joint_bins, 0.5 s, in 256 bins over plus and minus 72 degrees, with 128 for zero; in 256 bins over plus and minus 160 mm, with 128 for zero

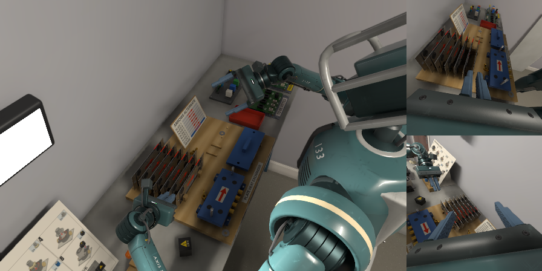R joints 44 50 -34 129 -114 55 -25, 469 -91 345, 57 71 -41, 78 -33 53, 91. L joints 17 51 -19 103 -78 67 -60, 449 201 158, 20 -82 -54, -97 -25 2, 9. Torso joints 504. Base. Camera 69 565 946, 41 -57 -71, -80 -60 2

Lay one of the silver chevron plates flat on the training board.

136 110 106 108 133 128 83 211 130 120 120 121 122 126 122 22 128 128 128 128
